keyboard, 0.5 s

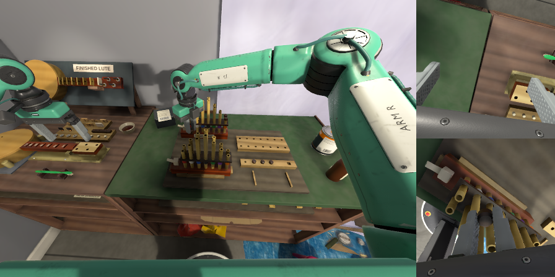R -71 381 450, 1 100 -1, 71 0 71, 18. L -467 327 341, 0 100 0, -100 0 -1, 110. Base. Camera 1527, 0 70 72, 100 0 0

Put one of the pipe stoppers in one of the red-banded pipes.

R> a32 f37 s23 e2 x18
